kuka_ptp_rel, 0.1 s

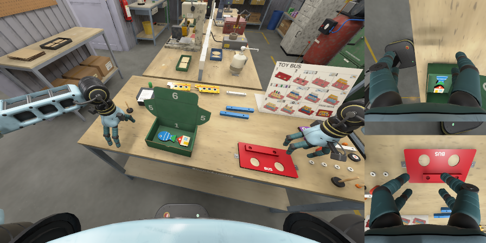R joints 118 105 -117 118 -96 93 115, 340 -457 998, 0 0 -100, 19 98 0, 58, tips 18 -37 131, 19 37 131, -19 37 131, -19 -37 131. L joints 96 66 -101 115 -91 84 35, 433 270 990, 0 0 -100, 97 -23 0, 112, tips 19 66 131, 19 -66 131, -19 -66 131, -19 66 131. Torso joints 750. Base. Head 0 52. Camera 130 5 1444, 62 0 -79, 0 -100 0

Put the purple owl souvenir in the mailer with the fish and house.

R: PTP_REL {A1 0.01, A2 -0.25, A3 -0.04, A4 0.07, A5 0.04, A6 0.01, A7 0.30}
R: GRIP(58.5)
L: PTP_REL {A1 -0.08, A2 0.07, A3 -0.03, A4 -0.24, A5 0.03, A6 -0.10, A7 -0.31}
SET_base({forward -9.0, left -21.8, turn_left 1.14})
